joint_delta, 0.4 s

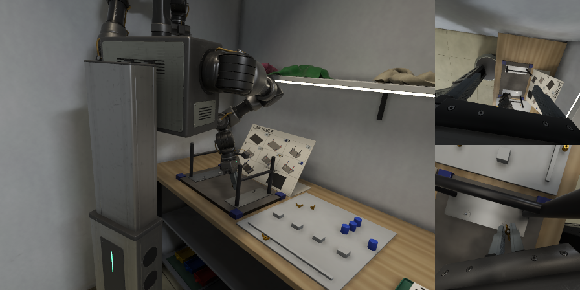R joints 83 -1 -133 113 -71 -15 107, 341 -170 85, 0 -34 -94, -99 -14 5, 12. L joints 159 21 -135 97 -76 60 31, 450 260 643, 0 0 -100, 90 -44 0, 110. Torso joints 877. Base. Camera -601 -594 573, 83 47 -29, 51 -86 6

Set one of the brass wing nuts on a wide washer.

R469499459469521420431488 L500499500500500501500500 B500500500
